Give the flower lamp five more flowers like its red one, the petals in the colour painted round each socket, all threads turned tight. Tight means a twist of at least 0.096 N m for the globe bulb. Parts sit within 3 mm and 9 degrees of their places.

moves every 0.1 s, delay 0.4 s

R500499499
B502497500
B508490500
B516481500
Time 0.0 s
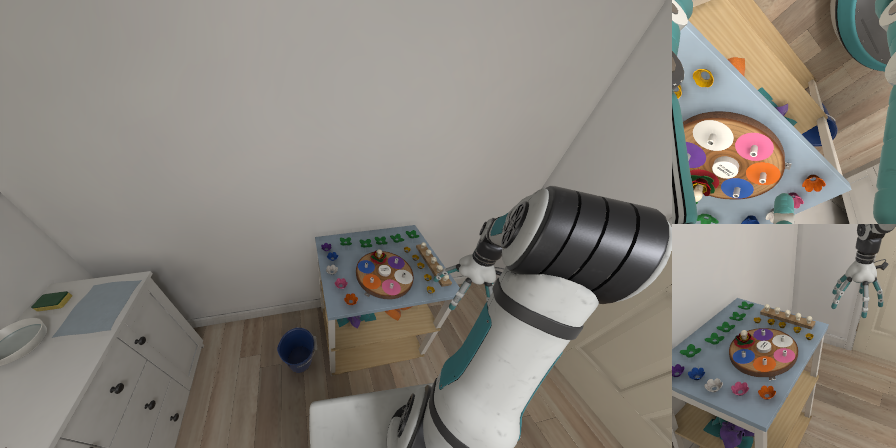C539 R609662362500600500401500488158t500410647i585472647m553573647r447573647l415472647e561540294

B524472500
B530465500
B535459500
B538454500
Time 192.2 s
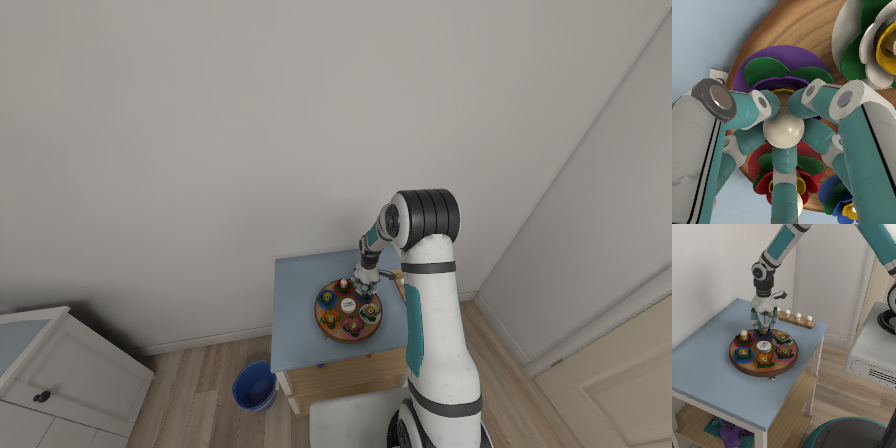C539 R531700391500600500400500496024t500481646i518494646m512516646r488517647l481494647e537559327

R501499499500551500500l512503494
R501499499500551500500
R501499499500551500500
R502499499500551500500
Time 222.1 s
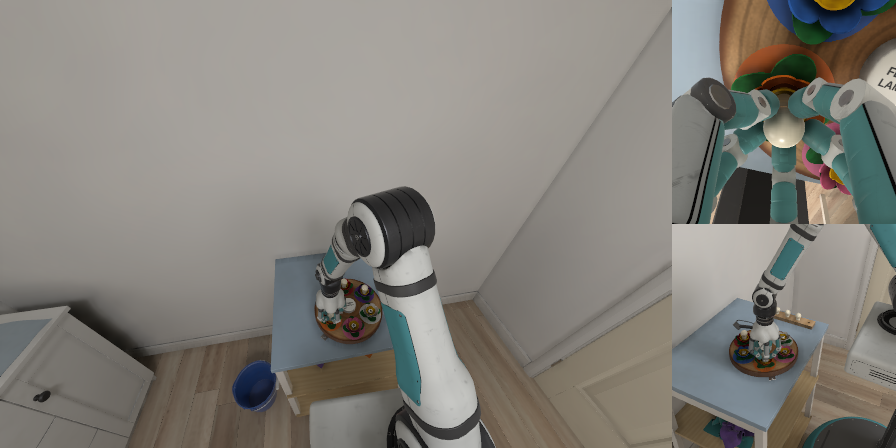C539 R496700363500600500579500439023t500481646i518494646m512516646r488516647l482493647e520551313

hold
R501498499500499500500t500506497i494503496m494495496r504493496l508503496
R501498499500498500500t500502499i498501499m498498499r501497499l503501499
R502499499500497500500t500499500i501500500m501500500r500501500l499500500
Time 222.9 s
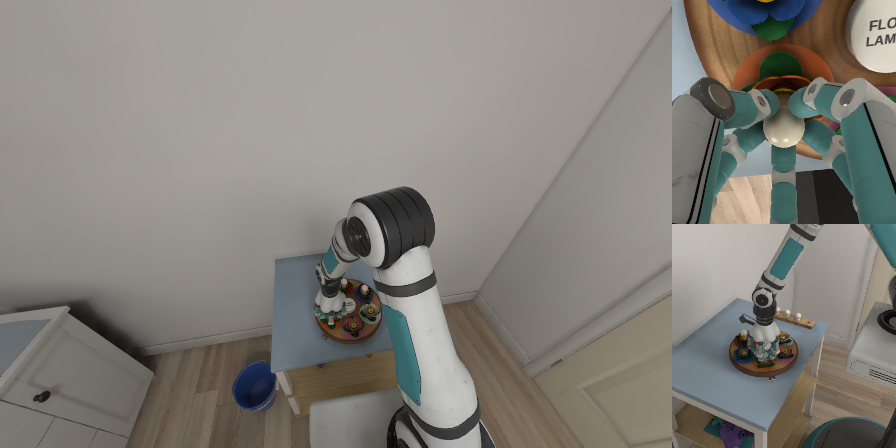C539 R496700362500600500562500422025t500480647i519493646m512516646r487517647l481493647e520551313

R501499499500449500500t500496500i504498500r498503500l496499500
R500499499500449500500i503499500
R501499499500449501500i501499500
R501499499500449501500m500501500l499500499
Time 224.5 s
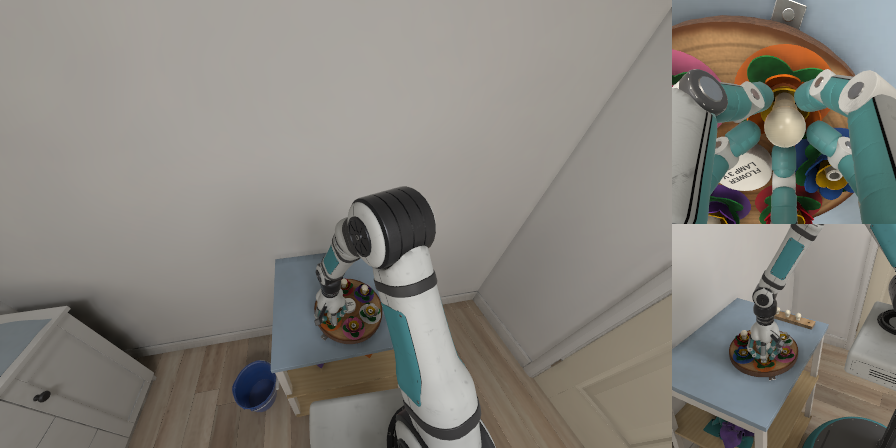C539 R496700362500600500458500591034t500475647i524492646m515520646r485520646l476492646e520551313

R501499499500449500500
R501499500500449500500
R501499500500449500500
R501499499500449500500
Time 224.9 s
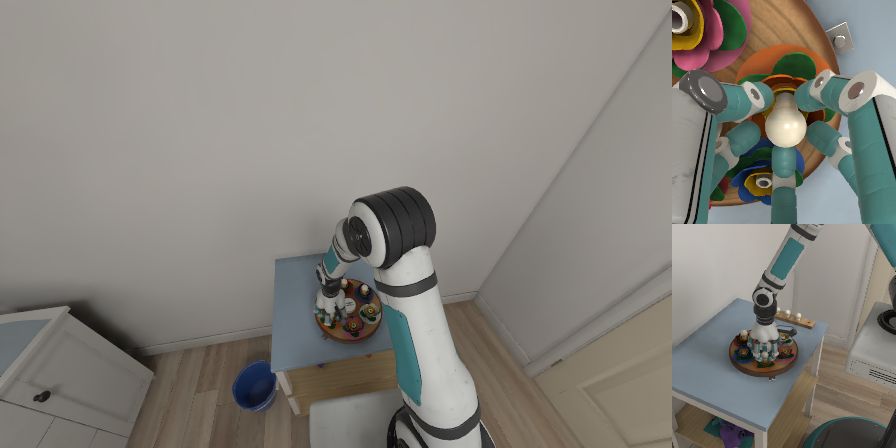C539 R496700362500600500406500534034t500475647i524492646m515520646r485520646l476492646e520551313

R501499499501453500500
R501499499501471500500
R501499499500490500500
hold
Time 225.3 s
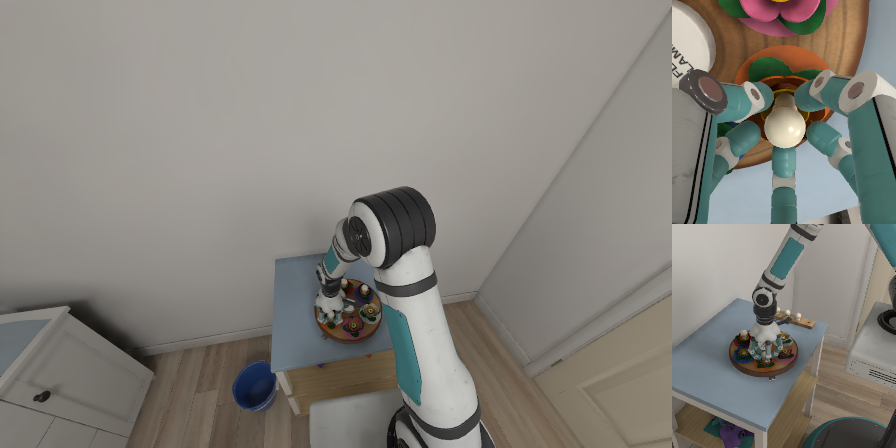C539 R496700362500600500410500457034t500475647i524492646m515520646r485520646l476492646e520551313

hold
Rt500502499i499500500m499499500r501499500l501501500
Rt500506499i496502500m497496500r502497500l504502500
Rt500505500i493503500
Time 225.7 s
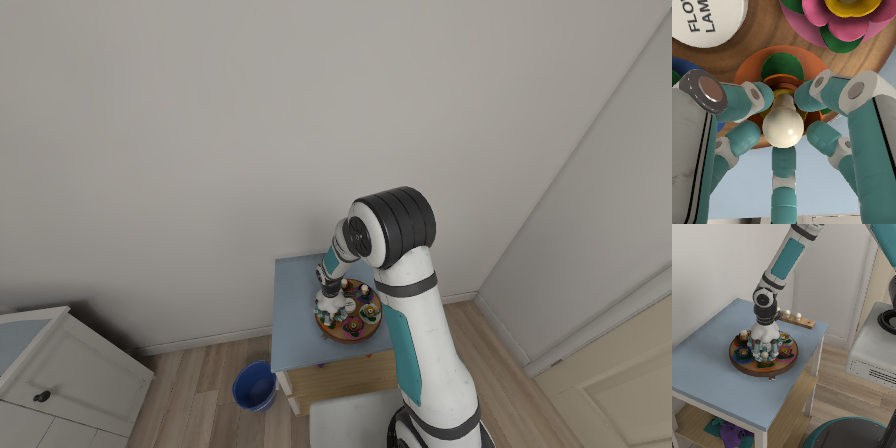C539 R496700362500600500424500435034t500475647i524492646m515520646r485520646l476492646e520551313

Rt500504500i496502500m497496500r503496500l504502500
Rt500504500i496501500m497496500r500500501l504501500
Rt500501499i499500499m499498499r501499499l501500499
Rt500503498i495502497m496495496r504495496l506502497
Rt500507496i491503495m493491494r507490494l510503494
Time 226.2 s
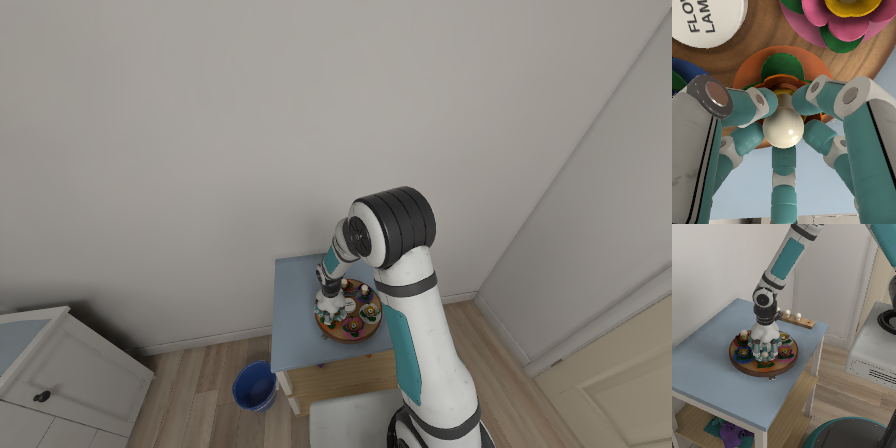C539 R496700362500600500424500435026t500480647i519494646m512517647r487518647l479493647e520551313

R501499500500503500500t500505498i493502497m495493496r505493496l508503496
R501499500500522500500t500505498
R501499499500542500500
R501499499500551501500m494493495r504492496l508502496
R501499499501552501500t500506497i492503496m493492495r505491496l509503496
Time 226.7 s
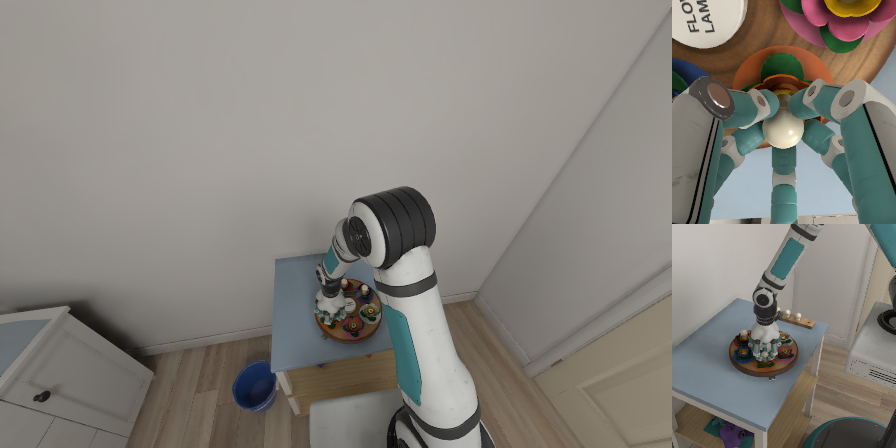C539 R496700362500600500423500436024t500481646i518494645m512516646r488517646l480493646e520551313

R501499499500552500500t500507496i491504495m492491494r505490495l510503495
R501499500500553500500r506490495l511503495
R501499500500553500500r506490494
R501498500500552500500m491490494
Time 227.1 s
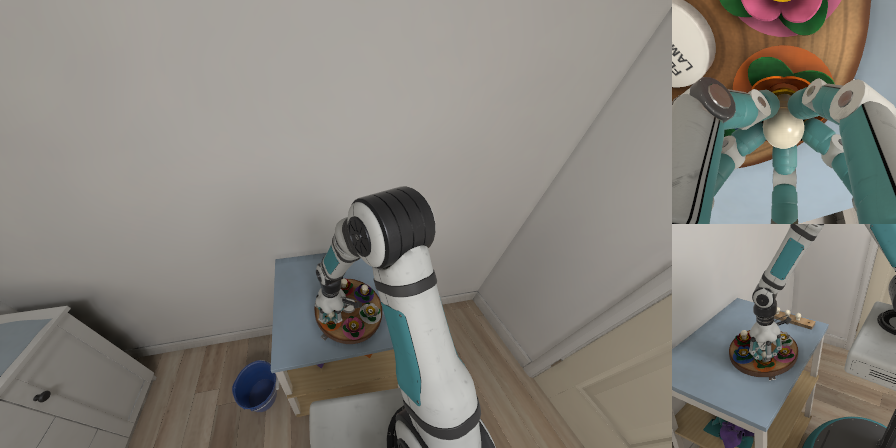C539 R496700362500600500400500493024t500481646i518494646m512516646r488517646l481494646e520551313

R501498500500552500500
R502499499501552500500
R502499499501553501500
R502498499500553501500
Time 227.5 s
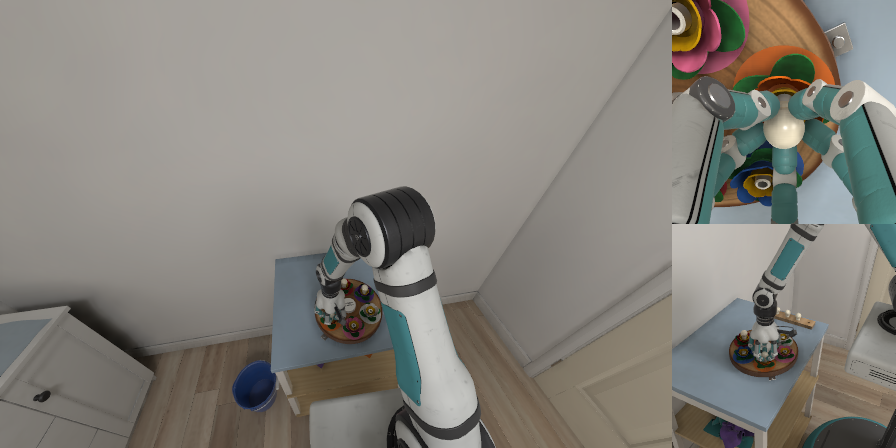C539 R496700362500600500426500567023t500481646i518494646m512516646r488517646l481494646e520551313

R502498500500552500500
R502499499500552500500
R502499499500552500500
R502498499500553500500
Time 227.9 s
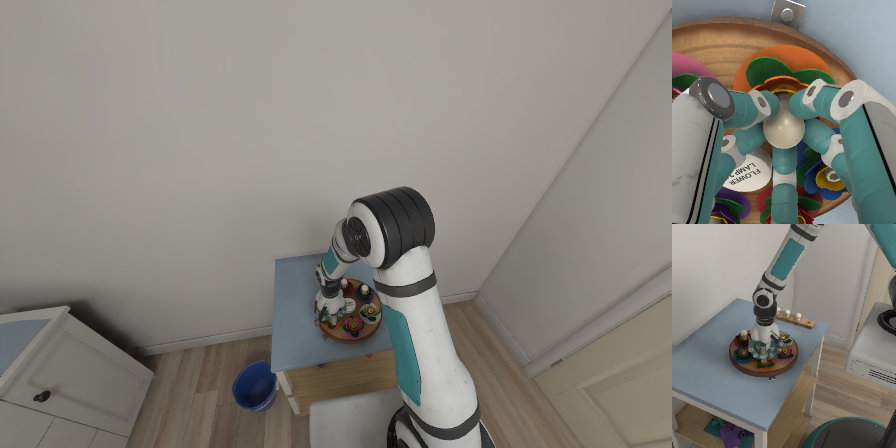C539 R496700362500600501497499600023t500481646i518494646m512515647r488517646l481494646e520551313

R502498499500553500500m491492493r504490495l510505494
R502499499500552500500
R502499499500552500500
R502498499500551500500
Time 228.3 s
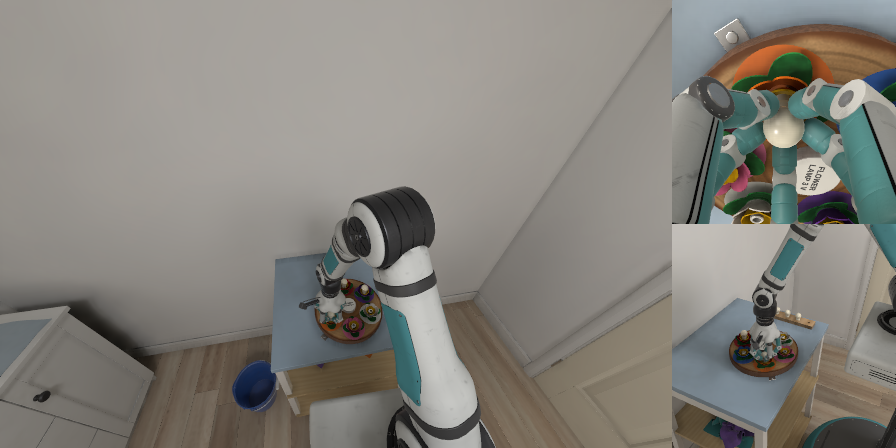C539 R496700362500600500570500571023t500481646i518494646m512515646r488517646l481493646e520551313

R502498499500544500500i492507495m489494494l511501495
R501498499500537500500i493509495m487495494r502489495l512498495
R501498498500533500500i494511496m487496495l513495495
R501498498501532500500m486497495r498487496l514492495
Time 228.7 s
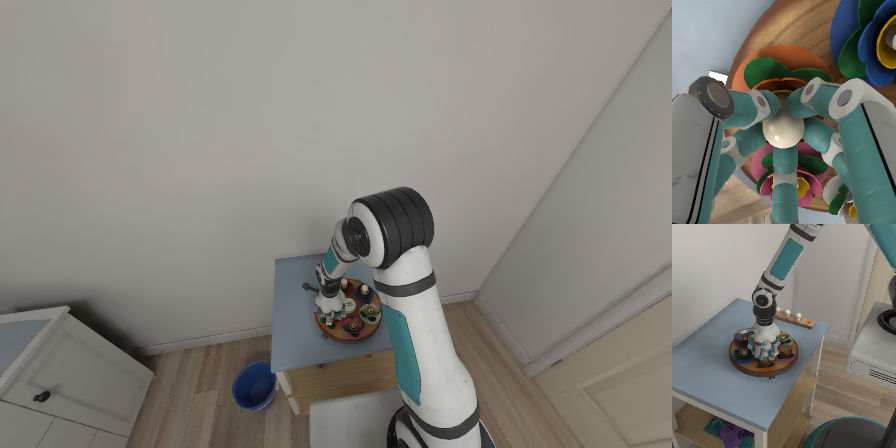C539 R496700363500600500600500500023t500481646i517492646m514514646r489517646l480496646e520551313

R501498499501532500500m486497495l514492494
R501499499500530500500
R501499499500519500500
hold
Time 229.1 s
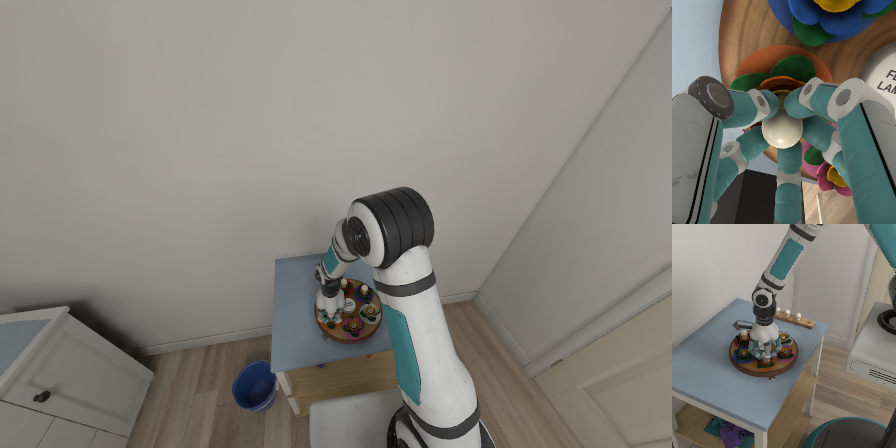C539 R496700362500600500585500447023t500481646i517492646m514513645r491518645l480498646e519551313

R500499499500502501500i492506495m487497495r499488495l513499494
hold
R500499499500501500500
Rt501509496m491494495l513500494
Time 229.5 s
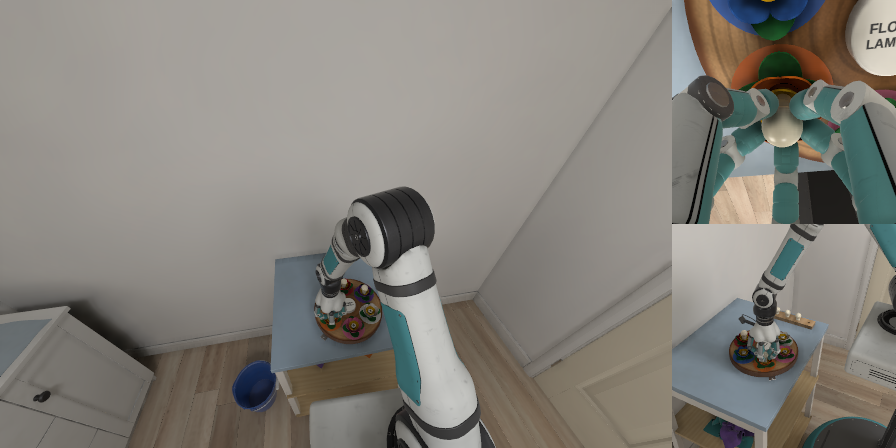C539 R496700362501600500562500422023t500480646i518495646m512514646r490517646l481492646e519551313

hold
Rt500506497i493504496m493495496r501493497l509500496
Rt500502499i497501499m498498499r501498499l503500499
Rt500499500i501500500m499500500r500501500l499500500
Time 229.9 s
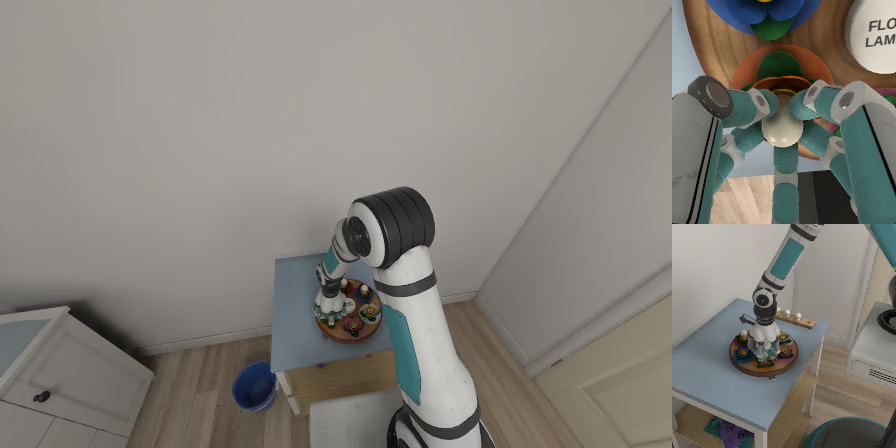C539 R496700362500600500562500421023t500480646i518495646m510516646r488515646l481492646e519551313

R501499499m500501500
Rt500499500l499499500
Rt500499500i501500500r499500500
Rt500497500i503499500m501502500r498502500l497498500
Rt500496500i504499500m502504500r497503500
Rt500498500i503499500r498502500
Rt500498500i502499500m503503500r499502500l498500500
R501498500i502499500m502501500l498501500
R501491500i501499500m502500500r500502500
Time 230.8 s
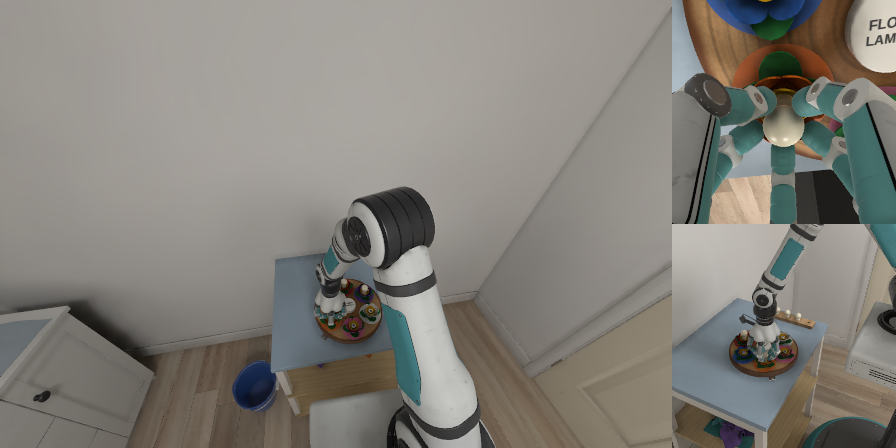C539 R496700362500600500561500421029t500477646i522494646m512518647r486518646l478491646e519551313

R502483499500499500500i501499500m501500500
R506476500500495500500
R513472502500489500500
R526480504500478500500
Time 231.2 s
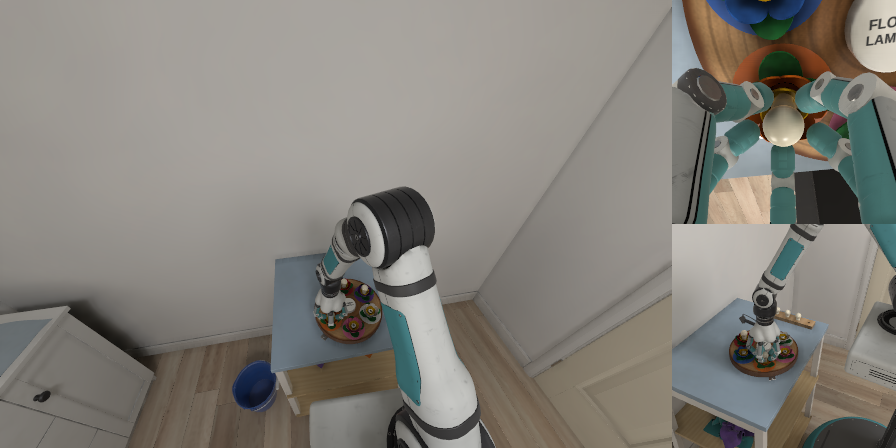C539 R496700362500600500561500421035t500474646i524493646m514521647r485520646l476491646e520550312

R537491506500466500500
R542497508500461500500t500499500
R543499508500461500500
R543499507500461500500
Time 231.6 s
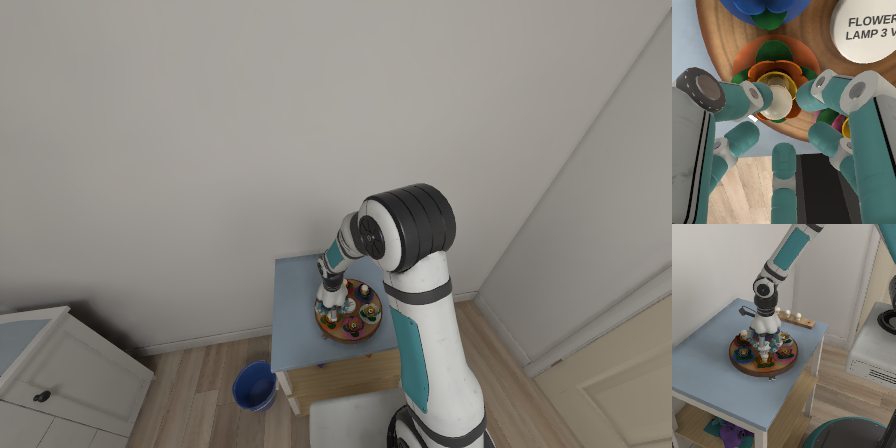C539 R500689363500600500571500430036t500474646i525492646m515521647r485521646l475492646e526545306

R542499507500460500500
R543499507500460499500
R543500507501460499500
R542500507501460500500
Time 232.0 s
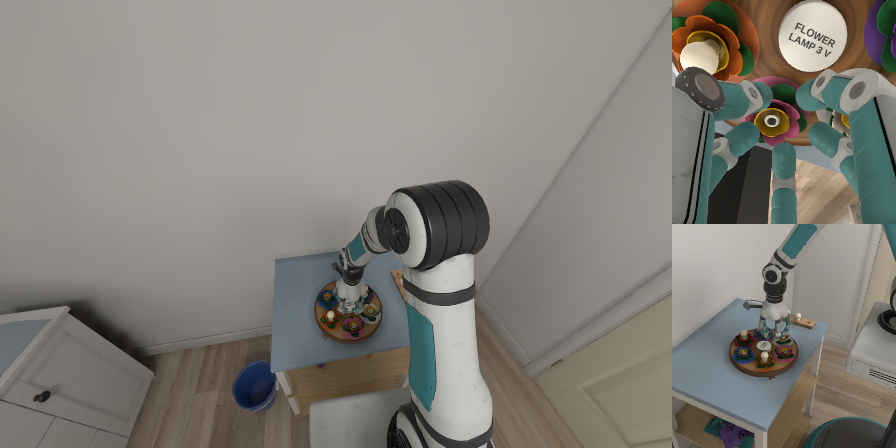C539 R518688367499600500598501480037t500473646i525492646m515521647r485521646l475492646e534544307

R542499508500460499500
R543499508500460499500
R542499507500460499500
R542499507500461499500
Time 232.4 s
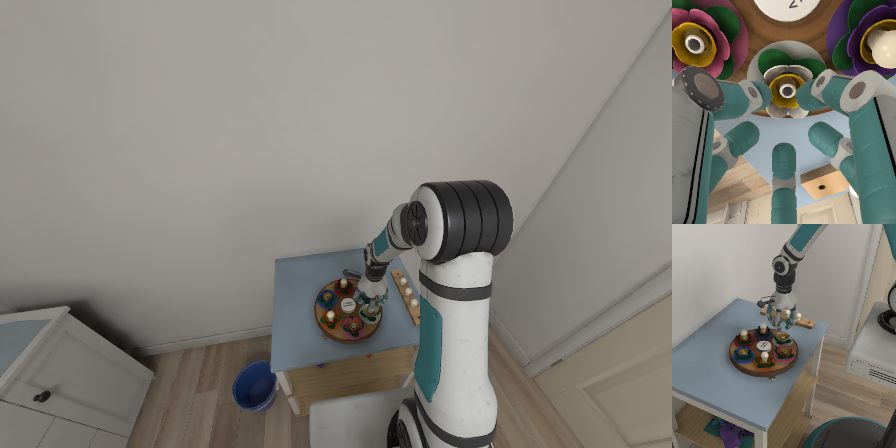C539 R537688370499600500592500540037t500473646i525492646m515521647r485521646l475492646e541545308

R542499507500461500500
R543502508500460500500
R543506508500459499500
R540510507501462499500
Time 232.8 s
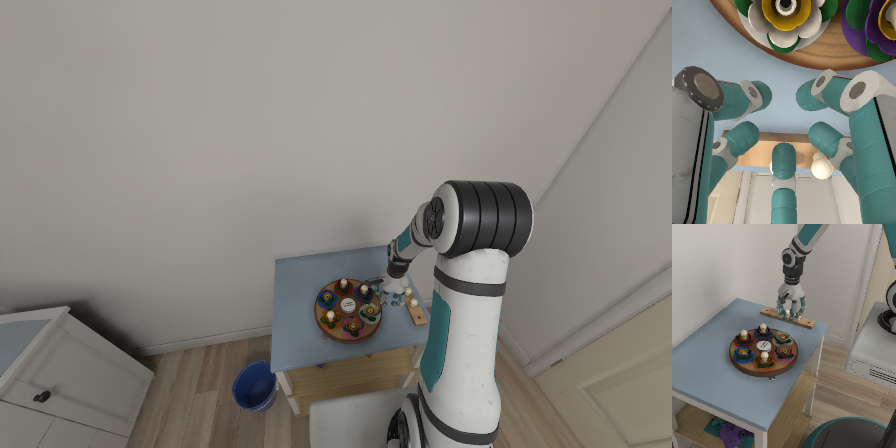C539 R555688373500600500552500585037t500473646i525492646m515521647r485521646l475492646e549546311

R530514505501471500500
R519514502500482499500
R508507500500492499500
R501501500
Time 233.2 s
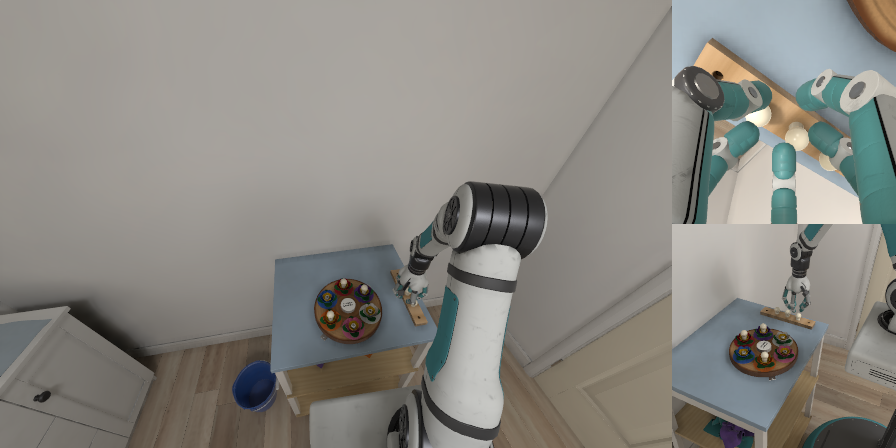C539 R574690377500600500494500600037t500473646i525492646m515521647r485521646l475492646e557550315

hold
hold
R500499499
Rl499500500
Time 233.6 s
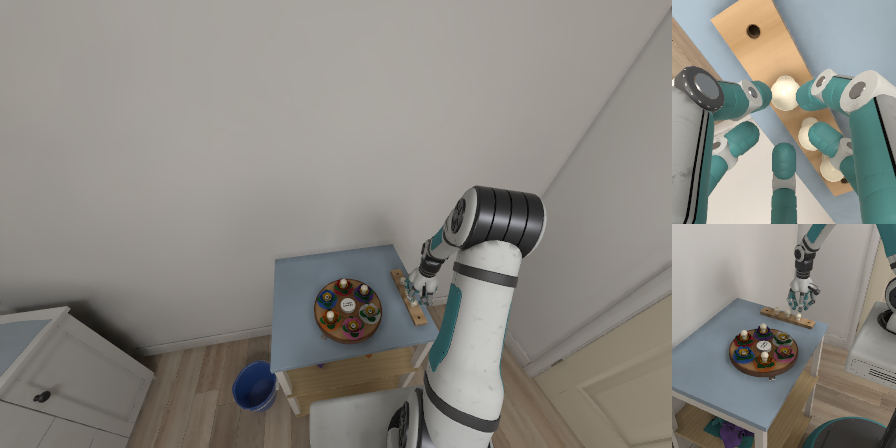C539 R581695378500600500471500596037t500473646i525492646m515521647r485521646l475492646e560553317

R500504499
R500511500
R500515500
R499517500
R499515500
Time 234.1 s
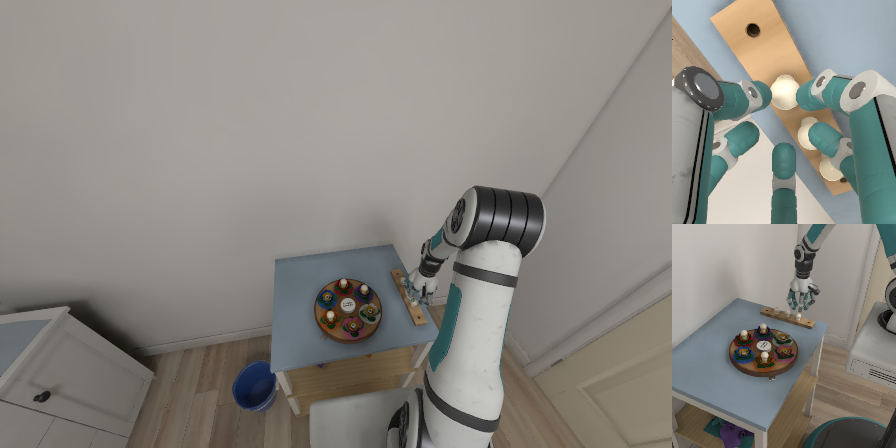C539 R581695378500600500471500596037t500473646i525492646m515521647r485521646l475492646e560554318

R500513499
R500509499
R500506499
R500503499
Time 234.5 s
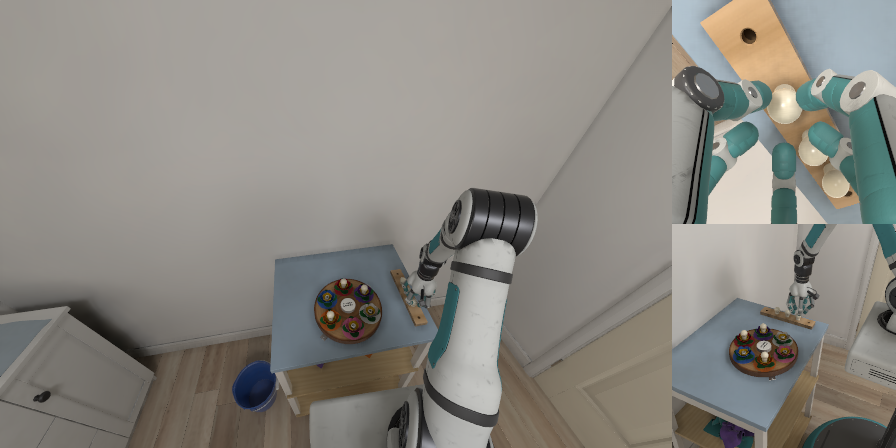C539 R581702379500600500471500596037t500473646i525492646m515521647r485521646l475492646e562558322

hold
hold
Rm500499500
Rt500504500i496501500m498496500r502498500l503501500
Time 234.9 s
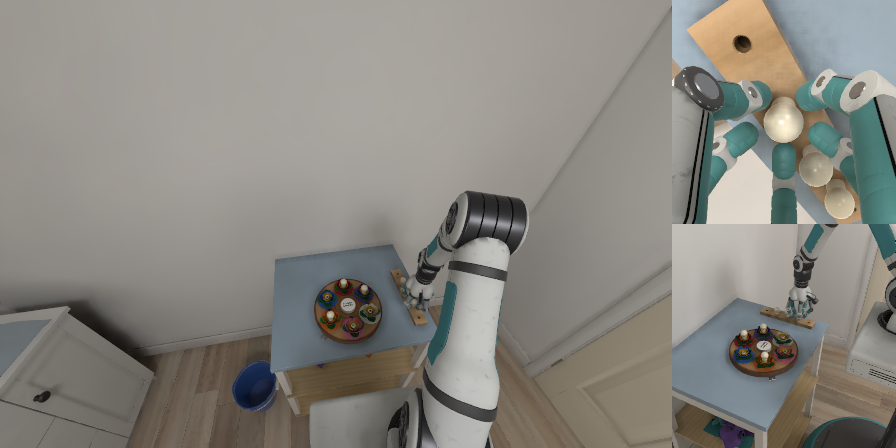C539 R581706378500600500471500596037t500473646i525492646m515521647r485521646l475492646e562559324

Rt500507500i493502500m496494500r504495500l506502500
Rt500510500i491503500m497496500r505492501l509503500
Rt500504500i495501500m497496500r502497500l504502500
Rt500500501i496501500m497496500r499500500l505502500
Rt500503498i496501497m497496497r503496497l504501497
Rt500506496i492503495m495493495r506492495l508502495
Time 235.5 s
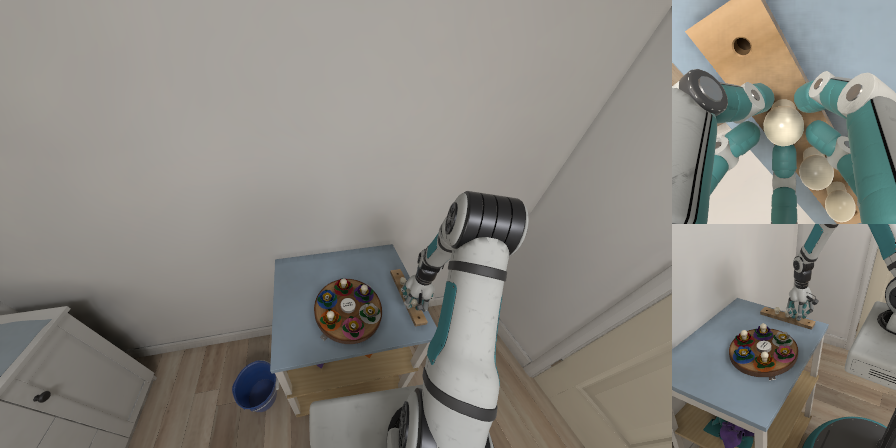C539 R581707378500600500471500596028t500478646i521493647m513517647r487518646l478493646e562559324

Rt500506497i493502496r506493496l507502496
R500496500t500504498i495502497m496495497r504495497l506502497
R500490499
R497481498500496500500
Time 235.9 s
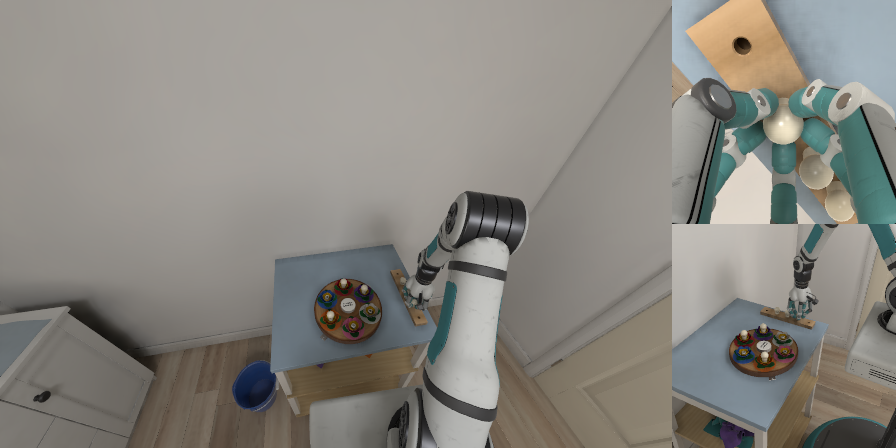C539 R581707378500600500471500596023t500481646i518494646m512516647r488517646l481494646e562559324

R493471496500489500500
R483470492500477500500
R472474488500464500500
R465483486500455500500
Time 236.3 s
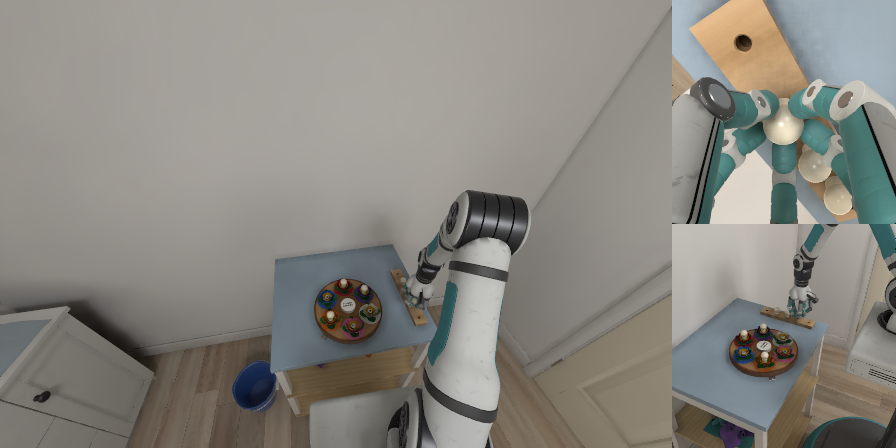C539 R580702378500600500469500595023t500481646i518494646m511516646r488516646l481493646e561557322

R462492485500451500500t500506497i493502496m495494496r505493496l507503496
R462497484500450500500i492502496m495493496l508503496
R462499484500449500500
R462499484500449500500
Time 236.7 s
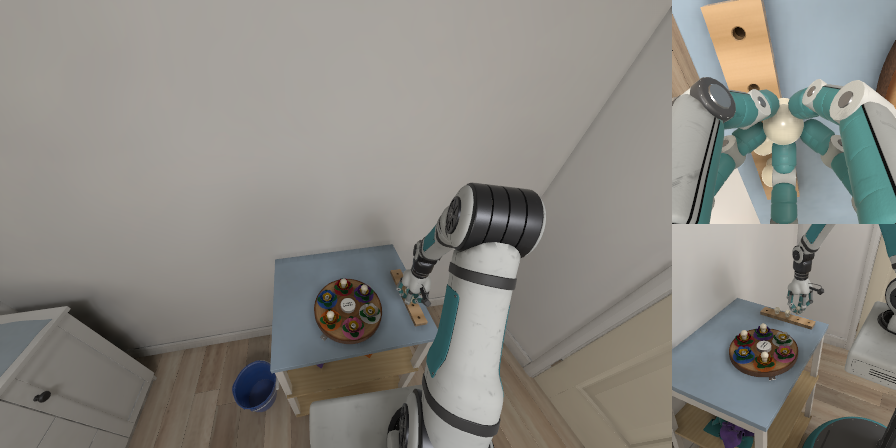C539 R569691374500600500427500568023t500481646i518494646m511516646r488516646l481494646e554549313

R462499484499449501500
R462499484499450501500
R462500484500450500500
R463500484500449500500
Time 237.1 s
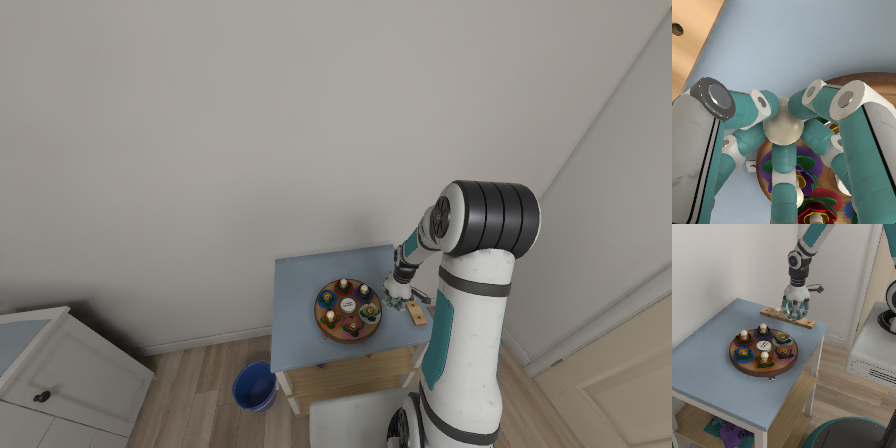C539 R552691368501600501400501496023t500481646i518494646m511515646r488516646l481494646e546545309

R463499484500449501500
R463501485500451501500
R465505485500453501500
R473508488499462501500
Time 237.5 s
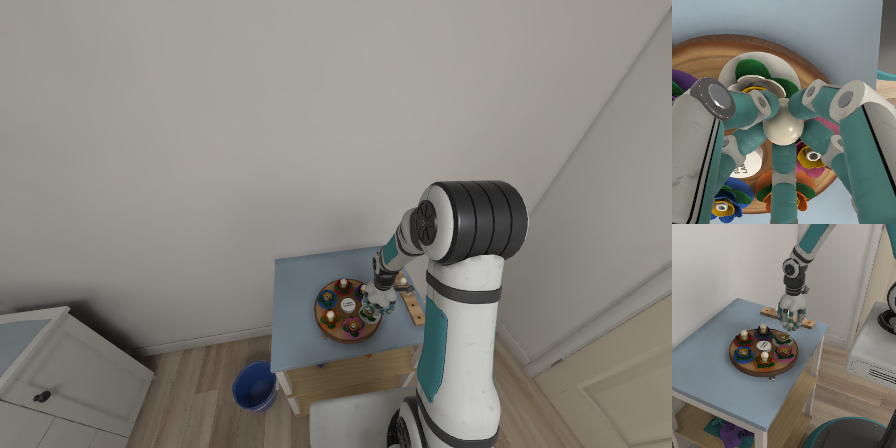C539 R535691361501600500432501427023t500481646i518494646m511515646r488516646l481494646e539543305

R482510492500475501500
R491508496500487501500
R498502498500495500500t500504498i495502498m496495497r504494497l506502497
R501499499i496502498
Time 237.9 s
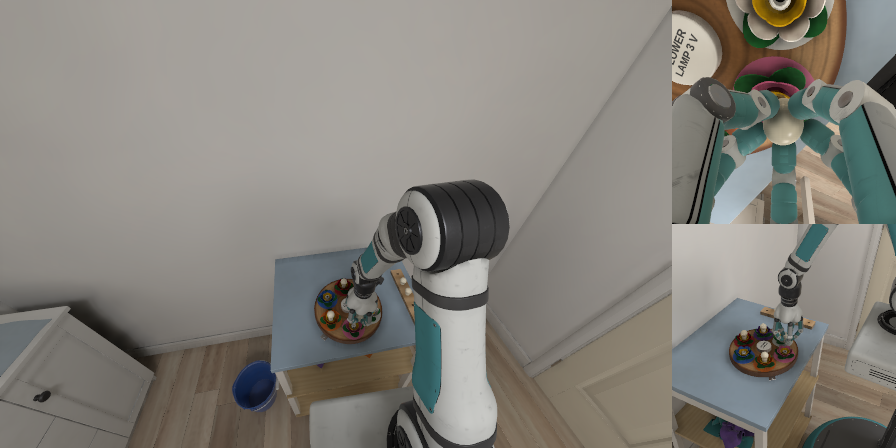C539 R520693355501600500494500400023t500481646i518494646m511515646r488516646l481494646e532543305

Rr503495498
Ri495502498
R502500500500501501500
R502501500
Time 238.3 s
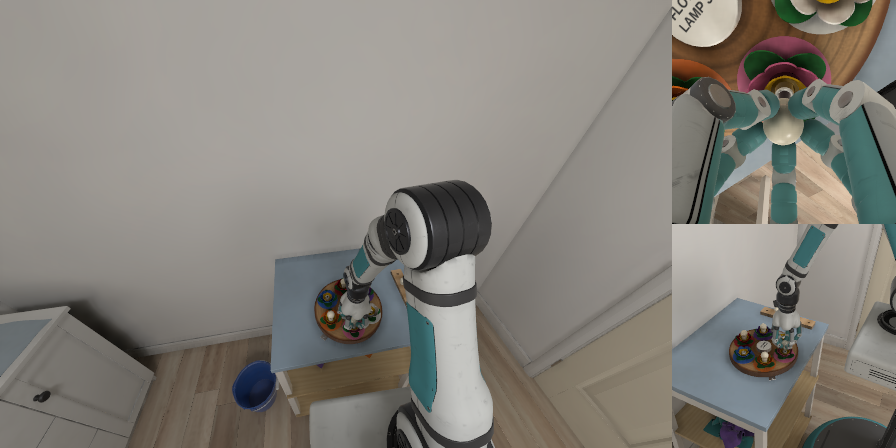C539 R517695354501600500507500400023t500481646i518494646m511516646r488516646l481494646e531544306

R502503500
R502504499
R501504499
R501504499
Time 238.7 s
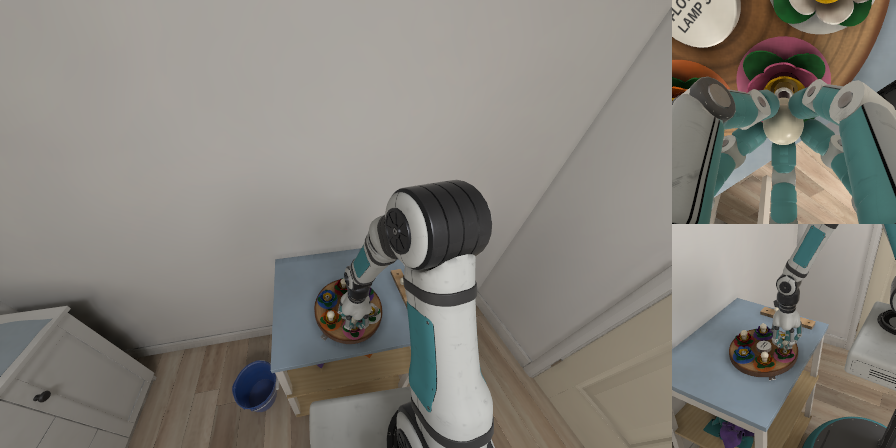C539 R517696354500600500506500400023t500481646i518494646m511516646r488516646l481494646e531544306

R501503499
hold
Rt500505498i494502497m496494497r505494497
Ri493502496m495493496r505493496l507503496
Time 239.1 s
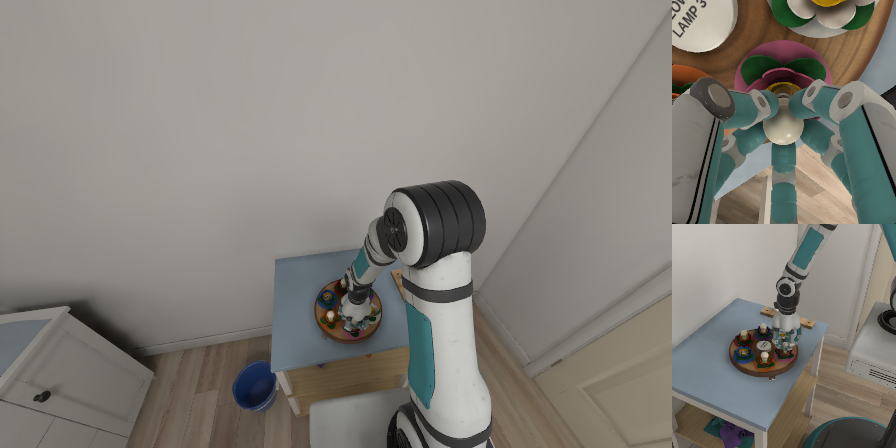C539 R517698355500600500506500400023t500481646i518494646m511516646r488516646l481494646e530545308

R501500499500501500500t500506497i492502496r506493496l508503496
R501500499500516500500
R501500499500536500500
R501500499500548500500
R501500499500551500500
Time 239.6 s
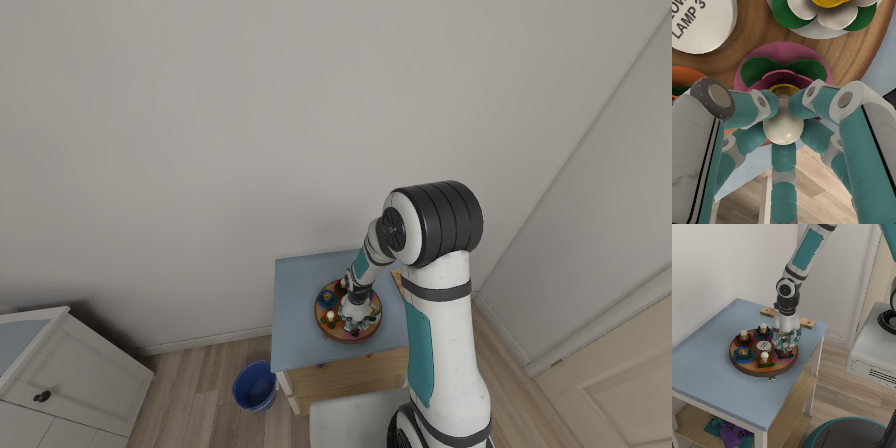C539 R517698355500600500505500400023t500481646i518494646m511515646r488516646l481494646e530546308

R501500499500551500500
R501500499500551500500
R501500499500551500500
R501500499500551500500i493503497m494493496r504492496
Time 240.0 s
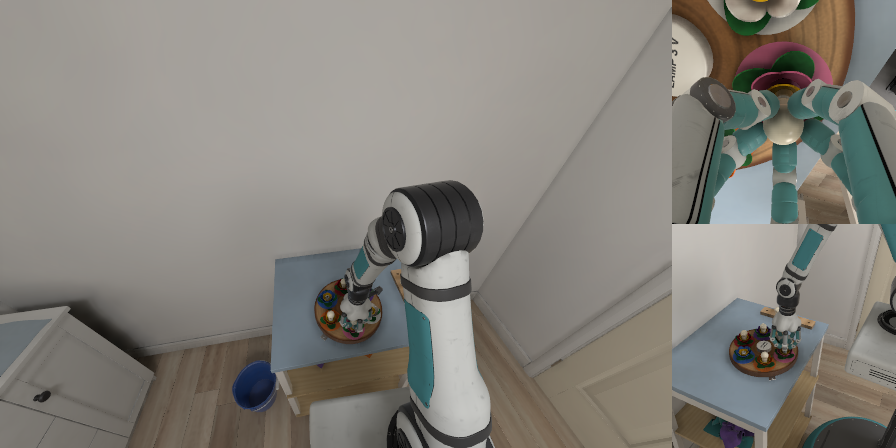C539 R517698355500600500443500418023t500481646i518494646m512515646r489516646l481494646e530546308

R502500499500551500500
R502500499500551501500
R501500499500551501500
R501500499499551500500
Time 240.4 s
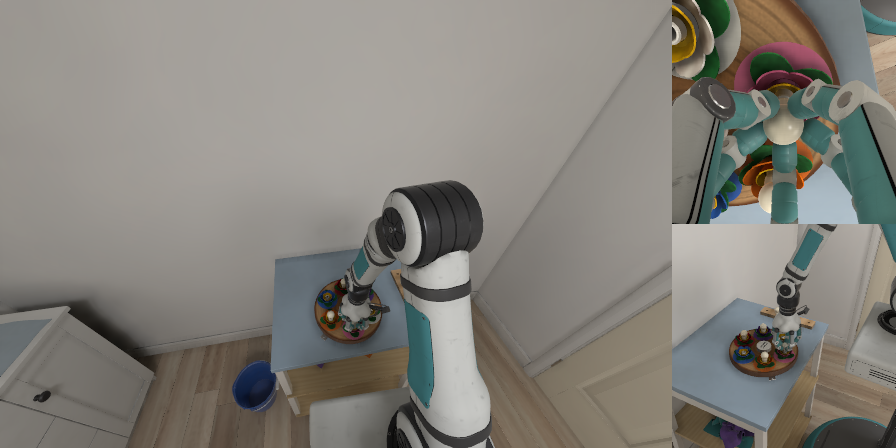C539 R517698354500600500402500482023t500481646i518494646m512515646r489516646l481494646e530546308

R501500499499551500500m494493495l508501496
R502500499500551500500
R502500499500551500500
R501500499500551500500
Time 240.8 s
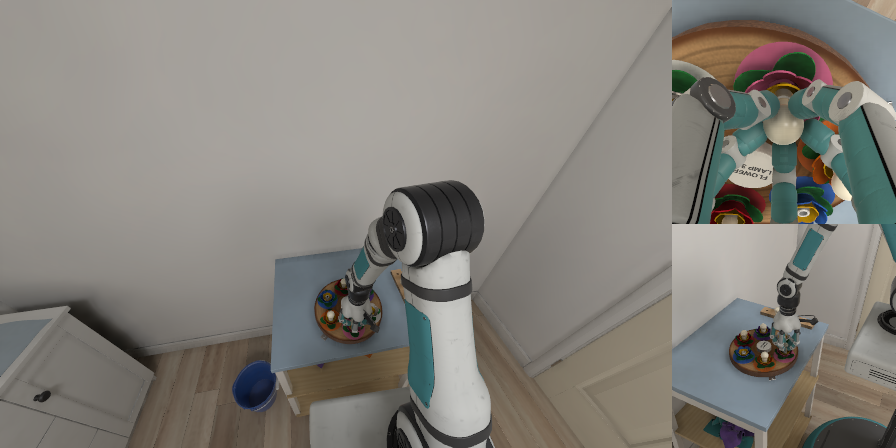C539 R517698354499600500417499556023t500481646i518494646m512515646r488516646l481494646e531546308

R501500499499551500500
R502500499499551500500
R502500499500551500500
R501500498500551500500
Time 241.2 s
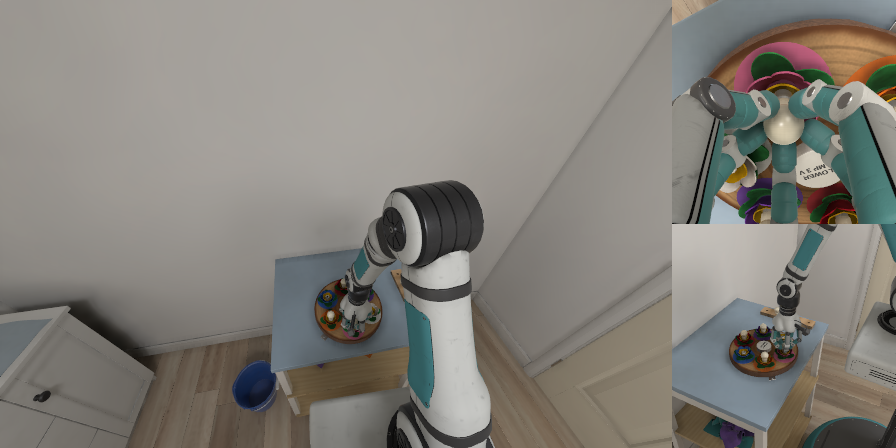C539 R517698354499600500481500598023t500481646i518494646m511515646r488516646l481494646e531546308

R501500498500551500500
R501500499499551500500
R501500498499550500500
R501500498500550500500
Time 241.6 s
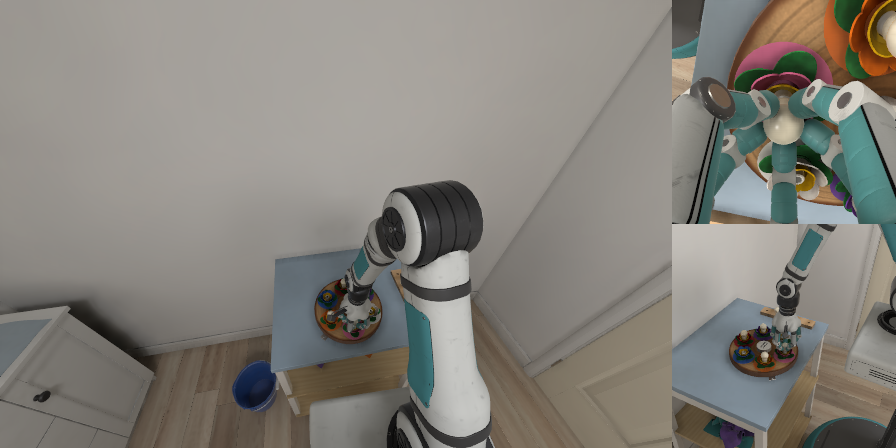C539 R517698354499600500556500583022t500481646i518494646m512515646r489516646l482493646e530546308

R501500498500551500500i492503496l507502497
R501500499500551500500
R501500499500551500500
R501500498500551500500
